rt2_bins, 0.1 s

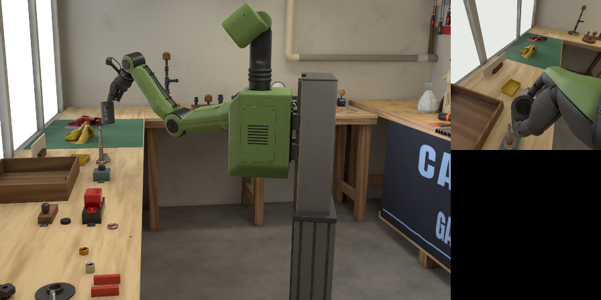R 674 -458 299, 42 16 -89, 34 -94 -1, 29, tips 14 16 125, 14 75 125, 6 45 63, -10 43 56. Base. Camera -51 1404 565, 14 -97 -22, -99 -14 1

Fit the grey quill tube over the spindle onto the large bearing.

0 134 131 127 128 127 131 218 128 128 128 128 128 128 128 128 128 128 128 128 128 128 128
